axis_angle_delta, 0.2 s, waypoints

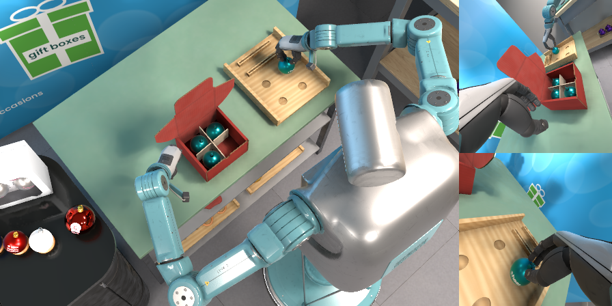R 570 -210 80, 0 0 -100, 93 36 0, 17, tips 15 32 124, 24 63 125, 7 63 125. L 440 332 201, 10 -5 -99, -66 75 -11, 31, tips 15 -24 124, 21 -70 125, 4 -70 125. Base. Camera -113 542 1736, 30 -22 -93, -60 -80 0

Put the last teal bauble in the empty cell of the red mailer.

right position: 0.0 0.0 -0.1; rotation: 0.22 -0.97 0.00 0.1; gripper: 1.0; thumb: 0.0 0.3 0.0; index: 0.0 -0.5 0.0; middle: 0.0 -0.4 0.0
left position: 0.8 -0.5 0.8; rotation: -0.99 -0.15 0.05 5.2; gripper: 5.5; thumb: 0.0 1.3 0.0; index: 0.0 -1.2 0.0; middle: 0.0 -1.3 0.0
base: 0.0 0.0 0.0
